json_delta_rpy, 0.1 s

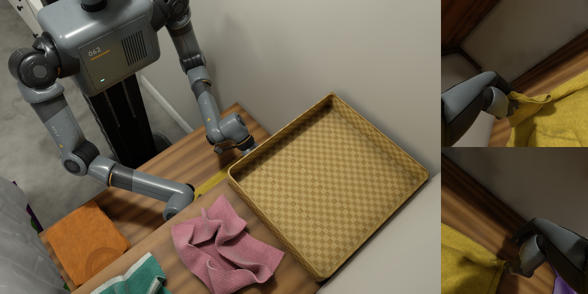R 668 -104 854, 6 1 -100, 100 0 6, 45, tips 17 16 123, 26 78 125, 6 78 125, -15 78 121. L 593 193 891, 31 3 -95, -94 -11 -31, 0, tips 16 -47 120, 24 -58 125, 6 -57 124, -13 -51 121. Base. Camera 875 -259 2010, -37 33 -87, 64 77 2

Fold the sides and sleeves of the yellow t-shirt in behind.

{"left": {"position": {"x": -2.7, "y": 0.0, "z": -0.8}, "rotation": {"roll": 0.0, "pitch": -0.2, "yaw": 0.7}}}
